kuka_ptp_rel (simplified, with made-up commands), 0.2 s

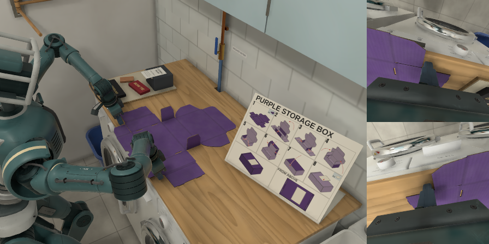R joints 114 48 -125 120 -99 62 -111, 444 -201 14, 26 2 -96, -5 100 0, 0. L joints 115 46 -125 122 -99 63 -102, 431 192 14, 25 1 -97, -4 100 0, 0. Torso joints 339. Base. Camera 90 -1045 980, 38 70 -61, 88 -48 0

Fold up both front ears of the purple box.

R: PTP_REL {A1 -0.41, A2 -1.29, A3 0.49, A4 -0.36, A5 0.09, A6 0.02, A7 0.97}
L: PTP_REL {A1 -0.25, A2 -1.20, A3 0.55, A4 -0.33, A5 0.29, A6 0.18, A7 0.82}
L: GRIP(0.3)
